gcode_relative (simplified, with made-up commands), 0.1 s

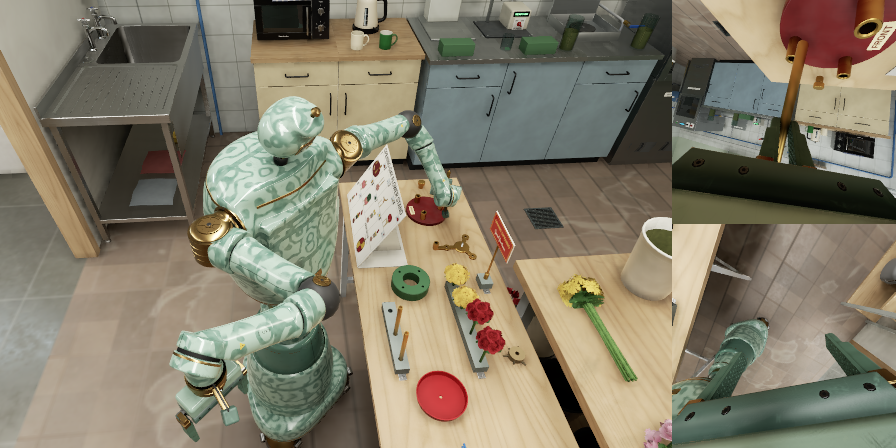R 332 -484 1242, 0 0 -100, 0 -100 0, 110. L 189 730 966, -36 80 -48, -92 -40 2, 13. Base. Camera 736 -646 2118, -45 56 -70, 77 64 2

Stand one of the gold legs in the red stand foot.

T2 G91 G1 X-1.1 Y8.2 Z4.9 A3.5 B1.2 C0.5 S0.0
